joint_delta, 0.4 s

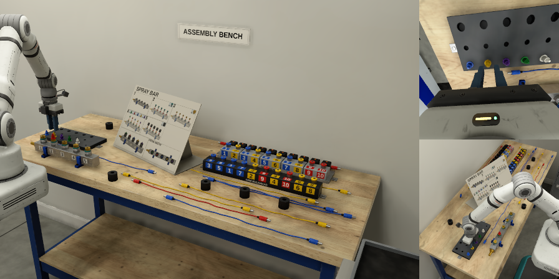R joints -30 40 100 0 40 31, 535 276 66, -1 -1 -100, -2 -100 1, 23. Torso joints 547. Base. Camera -716 -1198 741, 82 43 -38, 47 -88 1

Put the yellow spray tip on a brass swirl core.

R499507497501493500500 B500500500
